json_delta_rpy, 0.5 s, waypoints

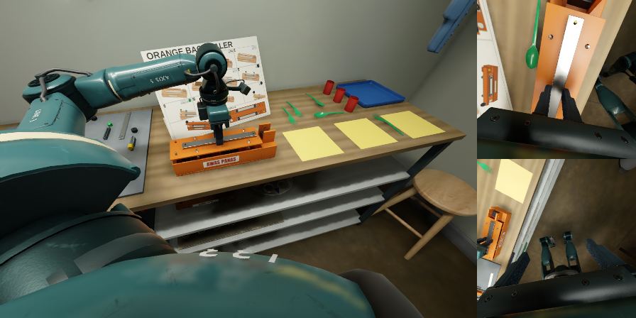R 412 -65 384, 0 0 -100, 0 -100 0, 110. L 408 332 92, 0 1 -100, -65 -76 -1, 22. Base. Head 34 46. Camera 96 46 434, 57 39 -72, 57 -82 0

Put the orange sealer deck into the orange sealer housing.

{"right": {"position": {"x": -0.2, "y": -0.1, "z": 0.1}}, "left": {"position": {"x": -0.1, "y": -0.1, "z": -10.3}, "grip": 0.00}, "base": {"forward": 0.0, "left": -0.1, "turn_left": 0.0}}
